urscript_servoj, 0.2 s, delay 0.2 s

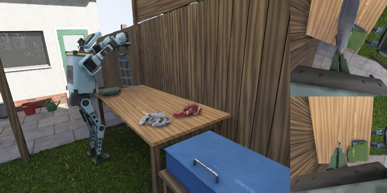R joints 133 2 -106 33 112 -115 119, 545 -145 749, 0 -17 -99, -100 1 0, 4. L joints 129 -2 -91 27 107 -115 -59, 545 92 748, -1 -1 -100, -100 2 1, 4. Torso joints 510. Base. Camera -657 -1980 776, 59 76 -28, 77 -63 -6
servoj([2.3194, 0.0426, -1.8473, 0.5843, 1.9470, -2.0123, 2.0714]) # right
rq_move(246) # right
servoj([2.2491, -0.0264, -1.5939, 0.4681, 1.8666, -2.0139, -1.0310]) # left
rq_move(245) # left
set_torso([0.510])
set_base([0.000, 0.000, 0.0000])

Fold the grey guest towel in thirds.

servoj([2.3254, 0.0426, -1.8423, 0.5862, 1.9423, -2.0114, 2.0752]) # right
servoj([2.2568, -0.0323, -1.5949, 0.4582, 1.8636, -2.0136, -1.0387]) # left
rq_move(246) # left
set_torso([0.509])
set_base([0.000, 0.000, 0.0001])
